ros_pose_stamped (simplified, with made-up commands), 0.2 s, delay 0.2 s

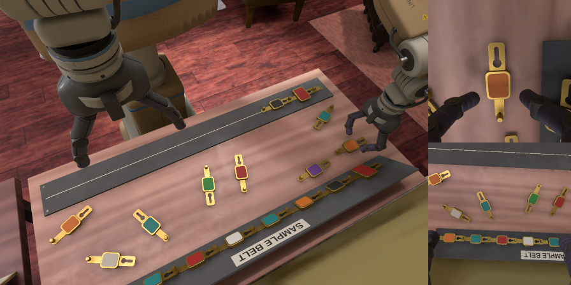R 399 -93 323, 0 0 -100, 0 100 0, 126, tips 0 -74 146, 0 74 147. L 474 450 46, 0 0 -100, 100 -4 0, 43, tips 0 30 146, 0 -30 147. Base. Camera 624 -75 644, -45 23 -86, 44 90 1
right_pose: {position: {x: 0.3990, y: -0.0932, z: 0.3226}, orientation: {x: 0.000, y: -1.000, z: 0.001, w: 0.001}}
right_gripper: {position: 0.1261}
right_thumb: {thumb_x: 0.0000, thumb_y: -0.0744, thumb_z: 0.1461}
right_index: {index_x: 0.0000, index_y: 0.0736, index_z: 0.1467}
left_pose: {position: {x: 0.4743, y: 0.4499, z: 0.0464}, orientation: {x: 0.720, y: 0.694, z: -0.001, w: 0.002}}
left_gripper: {position: 0.0430}
left_thumb: {thumb_x: 0.0000, thumb_y: 0.0300, thumb_z: 0.1463}
left_index: {index_x: 0.0000, index_y: -0.0296, index_z: 0.1466}
base: {forward: 0.0000, left: 0.0000, turn_left: 0.000}

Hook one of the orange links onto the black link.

right_pose: {position: {x: 0.3989, y: -0.0933, z: 0.3226}, orientation: {x: 0.000, y: -1.000, z: 0.001, w: 0.000}}
left_pose: {position: {x: 0.4726, y: 0.4504, z: 0.0230}, orientation: {x: 0.720, y: 0.694, z: -0.001, w: 0.002}}
left_gripper: {position: 0.0426}
left_index: {index_x: 0.0000, index_y: -0.0292, index_z: 0.1467}
base: {forward: 0.0001, left: -0.0001, turn_left: 0.000}
